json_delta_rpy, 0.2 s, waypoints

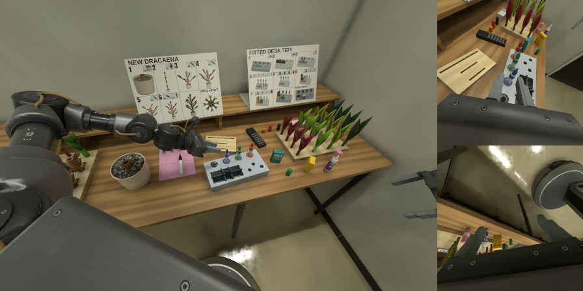R 559 -452 133, 0 42 -91, -100 0 0, 110. L 525 204 145, 54 -63 -56, -70 -70 11, 26. Base. Head 22 47. Camera 123 30 629, 63 25 -73, 37 -93 0

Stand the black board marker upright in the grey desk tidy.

{"right": {"position": {"x": 0.3, "y": -0.1, "z": -0.3}}, "left": {"position": {"x": 0.4, "y": 29.9, "z": -2.5}, "rotation": {"roll": 2.5, "pitch": 13.9, "yaw": 8.8}}, "base": {"forward": 0.1, "left": 0.0, "turn_left": 0.0}, "head": {"pan": 0.0, "tilt": -0.1}}
